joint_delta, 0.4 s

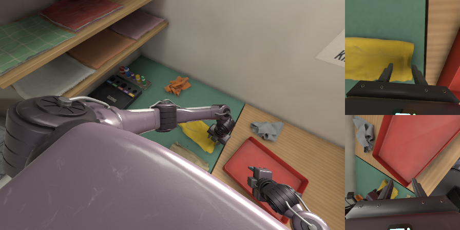R joints -24 39 -11 120 -35 -51 -47, 378 -203 161, 42 14 -90, -79 -43 -44, 50. L joints 43 -2 -61 38 -57 -48 -87, 489 3 44, 1 2 -100, -16 -99 -2, 52. Torso joints 939. Base. Head 35 59. Camera 110 36 834, 42 29 -86, 57 -82 0

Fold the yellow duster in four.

R547546479472456568413501 L499517516541462488529500 B500500500
